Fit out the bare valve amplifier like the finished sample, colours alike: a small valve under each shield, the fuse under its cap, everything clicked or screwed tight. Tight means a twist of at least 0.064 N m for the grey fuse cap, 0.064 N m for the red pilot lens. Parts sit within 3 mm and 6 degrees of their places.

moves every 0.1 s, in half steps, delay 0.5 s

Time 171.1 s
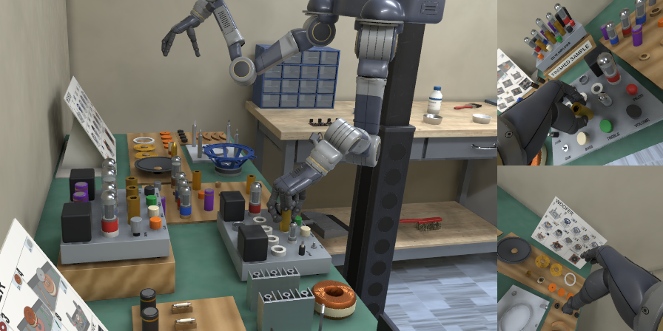C519 R440555715500600500403500475096t515488623i521606624m504606625r487607622l472604602e498566698 L528628531498600502597501525019t514470624i524436625m507434625r490457556l478458551e588603598

L500456500497500497500m500497500r500501504l500501503
L499468499497500494500t501503500i500497500r500502507l501502506
L499482499l500501504
L501494501499500499500r500500504
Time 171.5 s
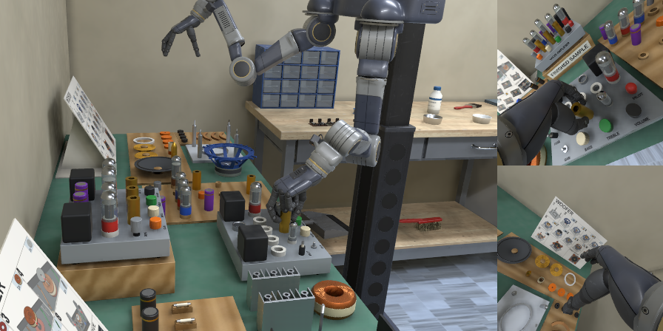C519 R440555715500600500403500475096t515488623i521606624m504606625r487607622l472604602e498566698 L528628532497600502597502524025t514473624i524434625m507432625r490457556l478458551e588603599

Lr500500502l500500502
Lt500496500i500504500m500504500r500500503l501500503
Lt500495500i500505500m500505500
Li500505500
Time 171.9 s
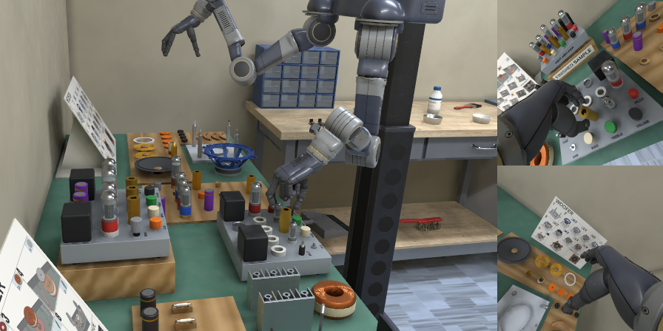C519 R440555715500600500403500475096t515488623i521606624m504606625r487607622l472604602e498566698 L528620531499600501597501525035t514478624i524429625m507428625r490459560l478460554e587602595

Lt500496500i500505500m500505500
Lt500496500i500505500m500505500
Lt500496500i500505500m500505500
Lt500496500i500505500m500505500
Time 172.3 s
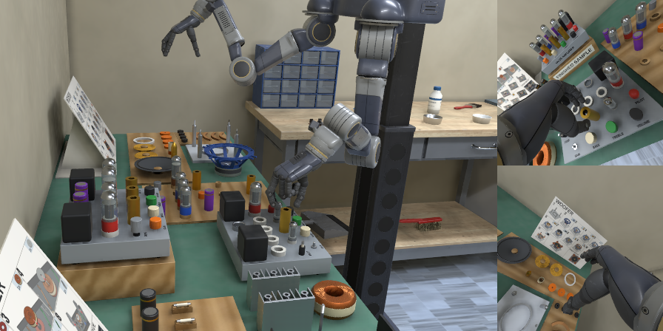C519 R440555715500600500403500475096t515488623i521606624m504606625r487607622l472604602e498566698 L528619531500600500597500525034t515478624i524429625m507429625r490459565l479461558e587602595

Lt500496500i500505500m500505500
Lt500496500i500505500m500505500
Lt500496500i500505500m500505500
Lt500496500i500506500m500505500
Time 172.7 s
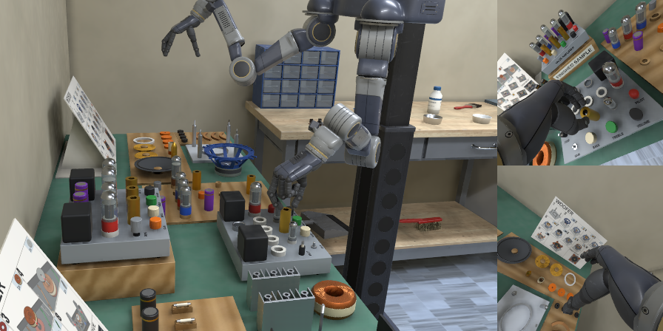C519 R440555715500600500403500475096t515488623i521606624m504606625r487607622l472604602e498566698 L528620531500600500597500525022t515472624i524436625m507435625r490459566l479461560e587602595

Lt500496500i500506500m500505500
Lt499496500m500505500
Lt499495500
L501500499t500495500
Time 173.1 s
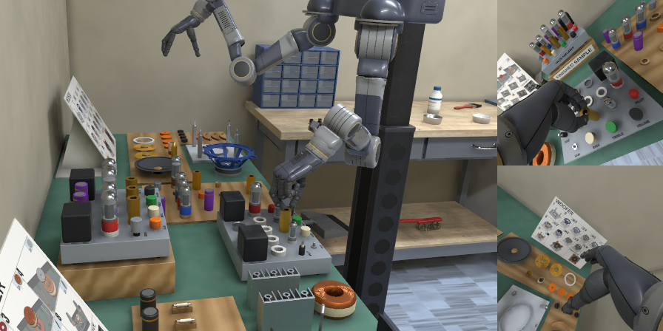C519 R440555715500600500403500475096t515488623i521606624m504606625r487607622l472604602e498566698 L528620531500600500597500525011t515467624i524442626m507441625r490459566l479461560e587602595

L503508500t500499500i499501500
L503516503t501494497i499504498m499504498r500500499l500500499
L503522503t501487495i498507497m499507497r500500497l500500497
L503532503t503479491i497510495m499510494
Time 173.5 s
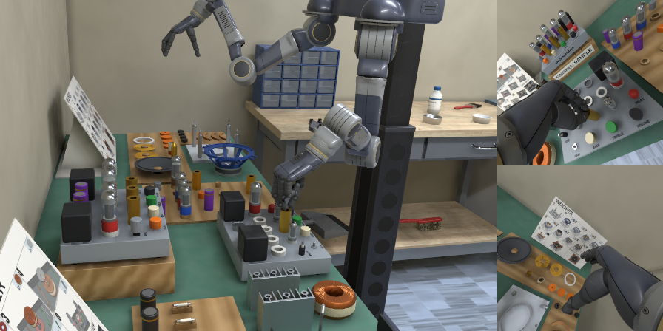C519 R440555715500600500403500475096t515488623i521606624m504606625r487607622l472604602e498566698 L528620531500600500597500525000t515462624i524448626m507448625r490459566l479461560e587602595

L503538503i497509496r500500497l501500497
L501544504r500500497l501499498
L500546503l501499498
L500542503r500500497l500500498
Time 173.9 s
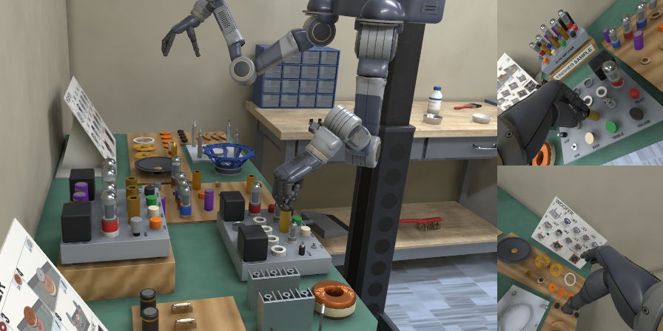C519 R440555715500600500403500475096t515488623i521606624m504606625r487607622l472604602e498566698 L528620531499600499597501525000t515460624i524449626m507449625r490459566l479461560e587602595

L499526501l500500498
L497506500m497509496
L497490500t502489495i499503498m498504497r500500501l500500501
L500478500t501502500i501492501m499493500r500500502
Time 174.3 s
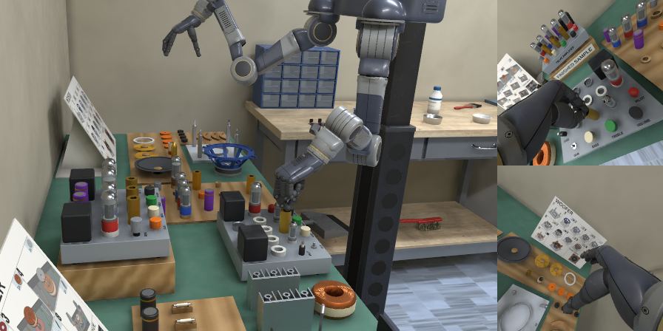C519 R441555716500600500403500475096t515488623i521606624m504606625r487607622l472604602e498566698 L529621531499600498597502525000t514457623i523451625m508451624r490459562l479460556e587602596

L504478502t500512501i501485501m500486501r500500506l500501505
Lt500514501m500487501
Lt500511501l500501504
hold
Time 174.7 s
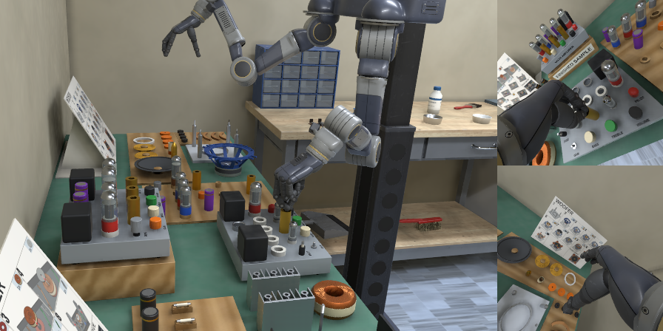C519 R440556716500600500403500475096t515488623i521606624m504606625r487607622l472604602e498566698 L529621531500600500597500525000t515458623i523452624m508451624r490460560l479460554e587603595

hold
hold
hold
L501498499
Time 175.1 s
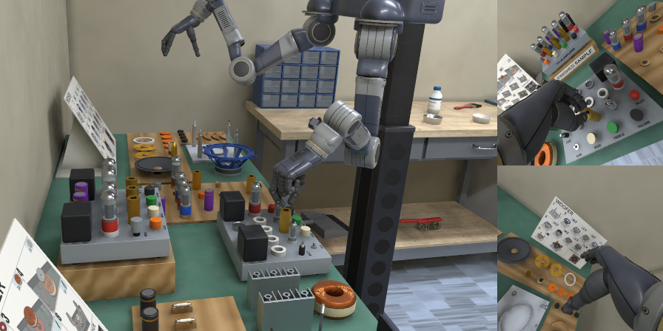C519 R440555716500600500403500475096t515488623i521606624m504606625r487607622l472604602e497566698 L528618531500600500597500525012t515466624i524439626m507439625r490460565l479461558e586602594

hold
hold
L501500501
hold
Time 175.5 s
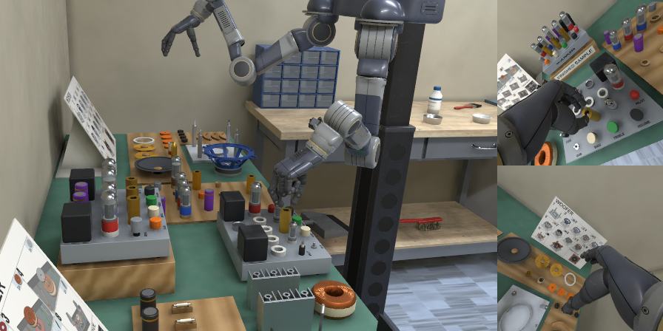C519 R440555715500600500403500475096t515488623i521606624m504606625r487607622l472604602e498566698 L528618531500600500597500525020t515471624i524436626m507436625r490460566l478461560e586602594

L500488506
L494470511
L477460529t500508500i499491499m499491500
L457462550t500511500i499489499m499489500
L442472567i500491500
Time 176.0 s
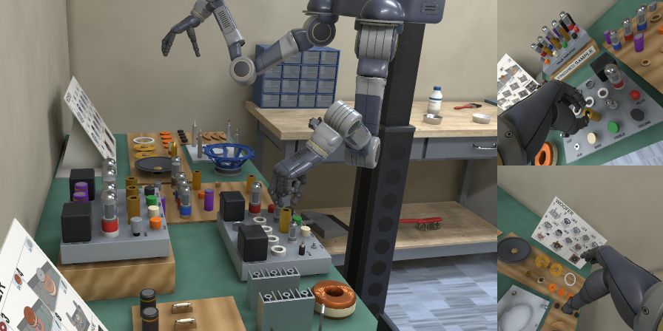C519 R440555715500600500403500475096t515488623i521606624m504606625r487607622l472604602e498566698 L528618531500600500597500525020t515471624i524436626m507436625r490460566l478461560e586602594

L436484575
L435494578
L437500576
L437502576
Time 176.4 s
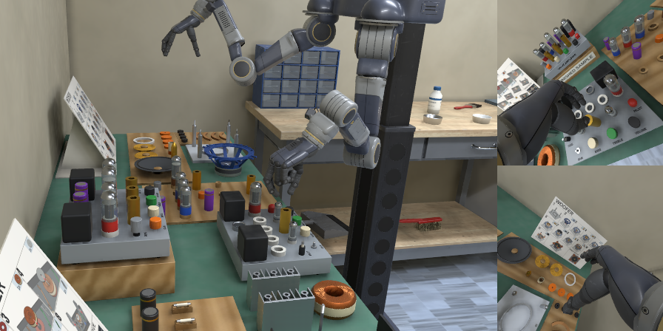C519 R440555715500600500403500475096t515488623i521606624m504606625r487607622l472604602e498566698 L524611535500600500597500525028t515475624i524432625m506431625r490460566l478461560e585602592

L434502576
L434502576
L434502576
L436502575e466492471
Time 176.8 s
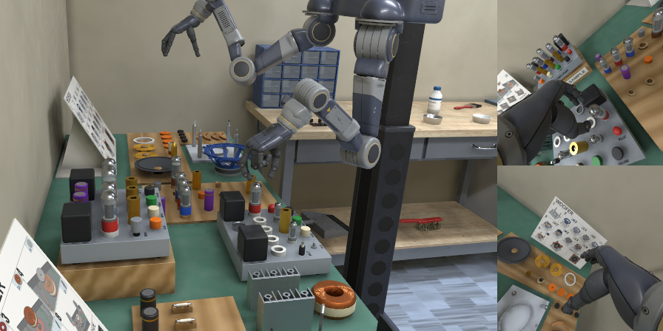C519 R440555715500600500403500475096t515488623i521606624m504606625r487607622l472604602e498566698 L510608552500600500597500525042t515482624i524425625m506425625r490460566l478461560e585602593

L436502575
L436502575
L435502578
L437502576
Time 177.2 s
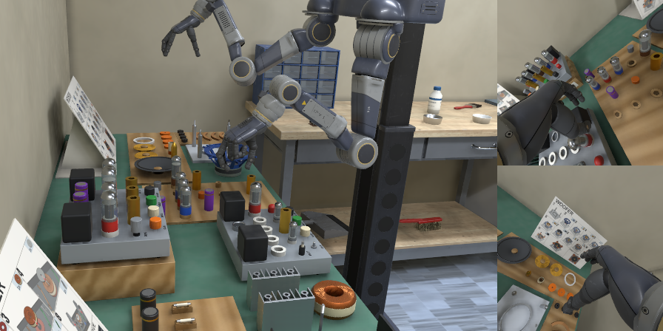C519 R440555715500600500403500475096t515488623i521606624m504606625r487607622l472604602e498566698 L495609569500600500597500525042t515482624i524425625m506425625r490460566l478461560e582602592

L436500575
L436502575
L436502575
L441504569
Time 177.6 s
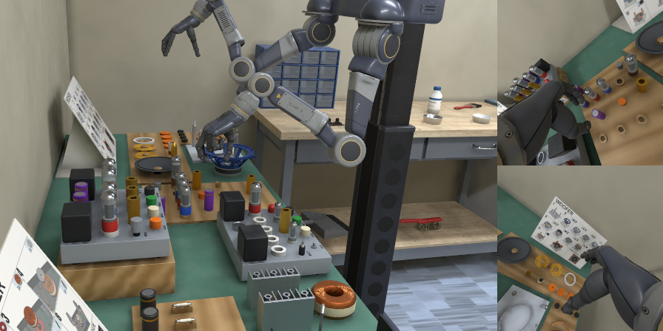C519 R440555715500600500403500475096t515488623i521606624m504606625r487607622l472604602e498566698 L480610586500600500597500525042t515482624i524425625m506425625r490460566l478461560e573600587

L450506559
L458510549
L464512544
L470518535
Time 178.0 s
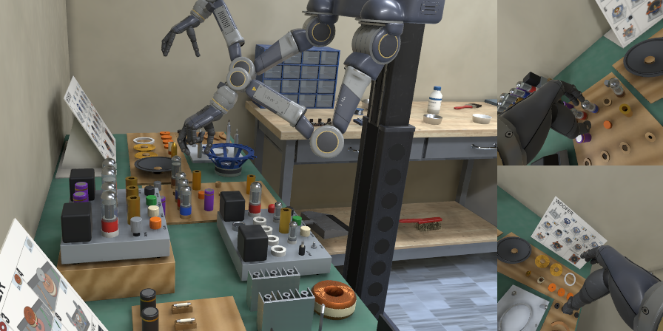C519 R440555716500600500403500475096t515488623i521606624m504606625r487607622l472604602e498566698 L465611603500600500597500525042t515482624i524425625m506425625r490460566l478461560e558595585

L480524523
L491522514
hold
hold
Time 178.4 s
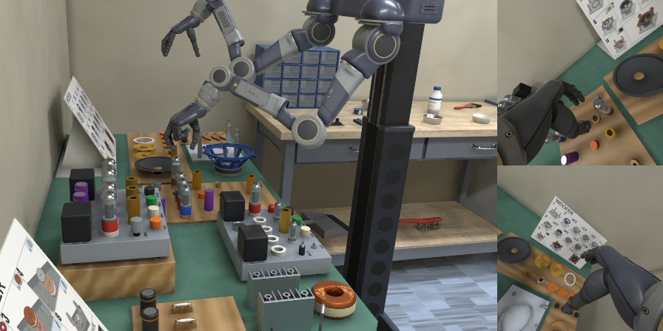C519 R440556716500600500403500475096t515488623i521606624m504606625r487607622l472604602e498566698 L453613615500600500597500525042t515482624i524425625m506425625r490460566l478461560e546589589

L503498497
hold
hold
hold
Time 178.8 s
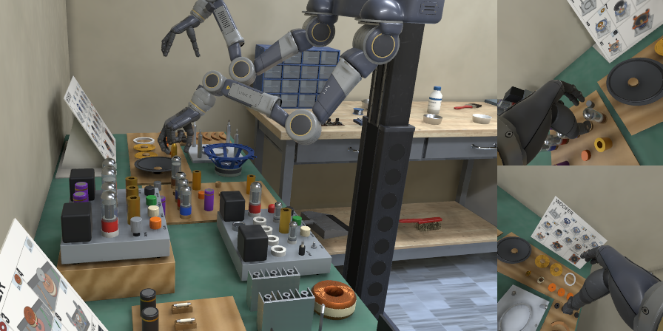C519 R440556716500600500403500475096t515488623i521606624m504606625r487607622l472604602e498566698 L449617621500600500597500525042t515482624i524425625m506425625r490460566l478461560e543587592

hold
hold
L504498499
hold
hold
L501498499
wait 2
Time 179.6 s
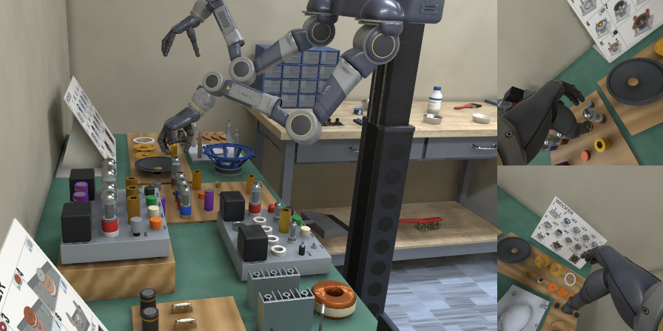C519 R440555716500600500403500475096t515488623i521606624m504606625r487607622l472604602e498566698 L449617620500600500597500525042t515482624i524425625m506425625r490460566l478461560e543587592

L501508499
L501518499
L504528499
L504532499e504502496
L501536499
L501538499t500496500i500505500m500504500
L504534499t500495500m500505500
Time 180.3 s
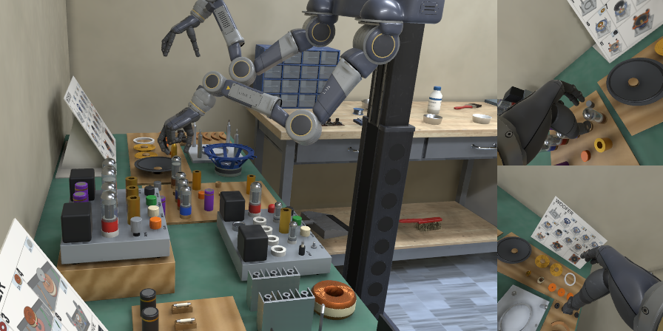C519 R440555716500600500403500475096t515488623i521606624m504606625r487607622l472604602e498566698 L449618620500600500597500525042t515482624i524425625m506425625r490460566l478461560e543587592

L503526500i500505500
L503516500t500496500i500506500m500505500
Lt500497500i500505500m500505500
Lt499497500i500506500m500505500
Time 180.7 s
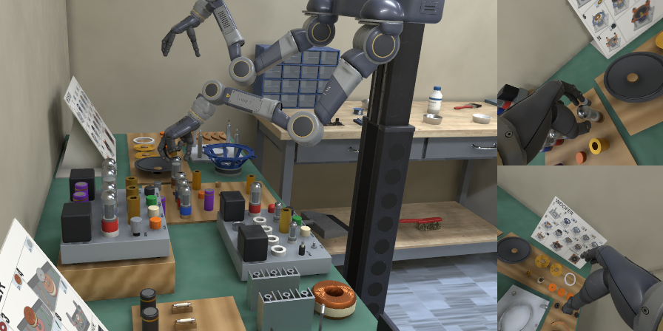C519 R440555716500600500403500475096t515488623i521606624m504606625r487607622l472604602e498566698 L449625620500600500597500525042t515482624i524425625m506425625r490460566l478461560e544588591

Lt499496500i500506500m500505500
Lt500495499i499503499m500502499
Lt502482495i498508497m500507497r500500498l501499498
L501496499t504470489i497513495m500512494r500500497
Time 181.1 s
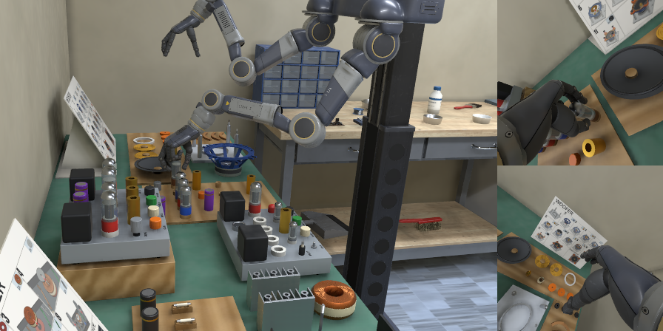C519 R440556716500600500403500475096t515488623i521606624m504606625r487607622l472604602e498566698 L449631620500600500597500525031t516477624i524431626m506430625r490460566l478461560e546589592

L501482499t504467487i498516494m500515493l501499497
L503462497i498518494m499516493r500500497
L509440492500498500500r500500497l500500498
L515424481l500500498
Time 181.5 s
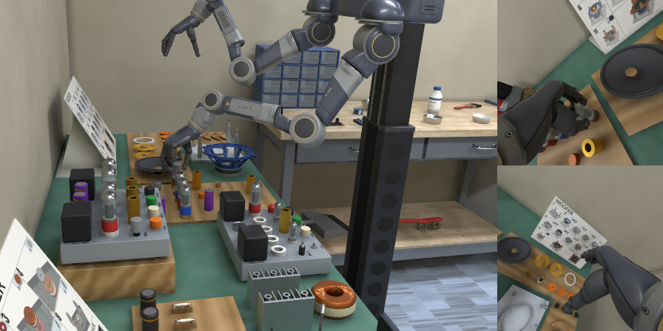C519 R440555716500600500403500475096t515488623i521606624m504606625r487607622l472604602e498566698 L449631620500600500597500525026t515476625i524436626m506435626r490460566l478461560e546589592

L529418463500494500500i496517494m500516493r500500497l500500498
L542424445500490500500
L551442432500490500500r500499497l500499498
L558458421500488500500
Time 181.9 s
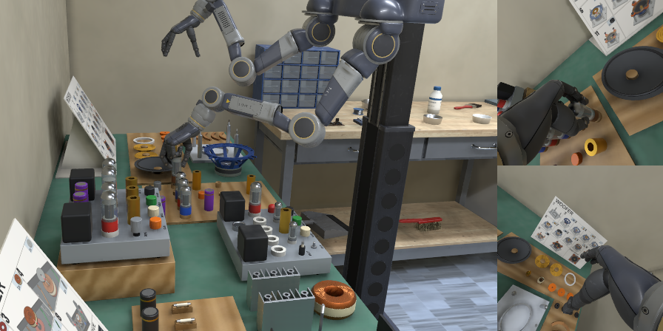C519 R440556716500600500403500475096t515488623i521606624m504606625r487607622l472604602e498566698 L449628620500600500597500525022t515473624i525436625m506435625r490460563l479460557e545589592

L564472415500486497500e542518475
L565482414500486497500r499499498l500499498e545518478
L565486414499486499500e546518485
L565484414499486499500
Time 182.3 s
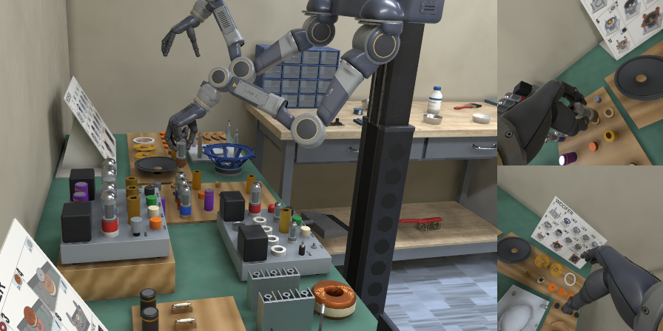C519 R440556716500600500403500475096t515488623i521606624m504606625r487607622l472604602e498566698 L455611613499600500596501529022t515472624i525436625m505435625r491460559l479460554e547589589

L564484415500486500500
L564484415500486500500
L564484415499486499500
L565484417499486499500
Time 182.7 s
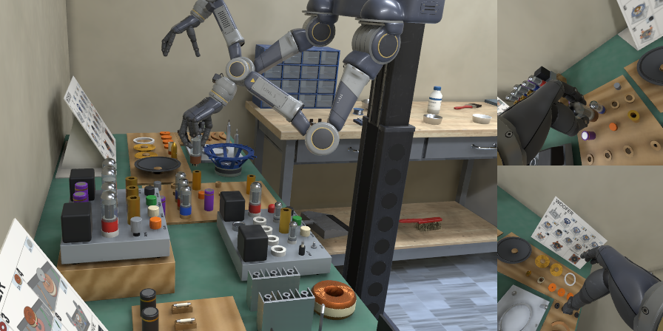C519 R440555716500600500403500475096t515488623i521606624m504606625r487607622l472604602e498566698 L467604595500600500592500538022t515472624i524436625m505435625r490459557l478459552e556593584

L564484415500486500500
L564484415500486500500
L564484415500486500500
L563486418500486500500
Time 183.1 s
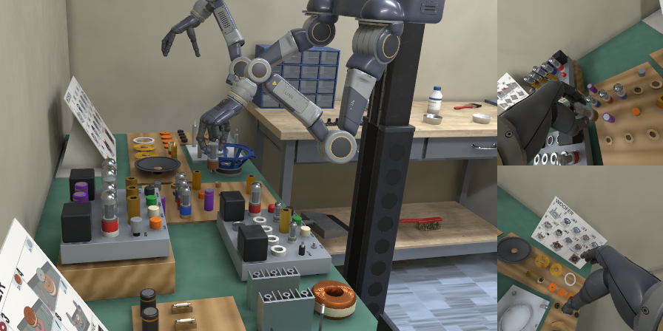C519 R440555715500600500403500475096t515488623i521606624m504606625r487607622l472604602e498566698 L481600576499600500588500548022t515472624i524436625m505435625r490458556l478458551e566597583

L562494419499488499500
L557502426499488499500
L547512439500490500500
L538524452500492500500
